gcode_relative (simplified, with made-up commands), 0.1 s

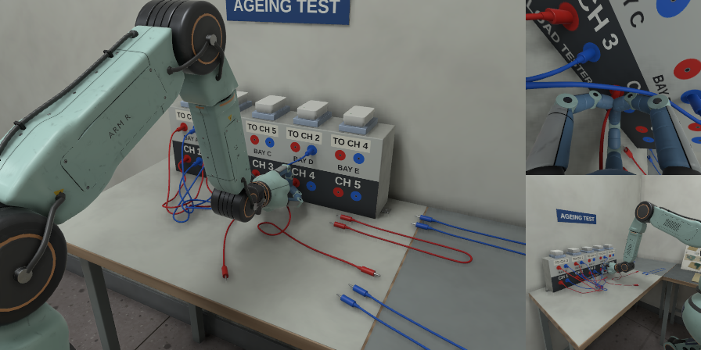R 641 79 53, 94 12 -30, 26 -84 48, 1, tips 0 -8 133, 4 4 131, -9 7 133. Base. Camera -153 -468 546, 71 56 -43, 61 -79 -3

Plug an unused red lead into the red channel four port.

G91 G1 X2.9 Y0.4 Z0.3 A0.2 B0.1 C0.0 S8.5
M100 (base) -0.4 0.0 0.0
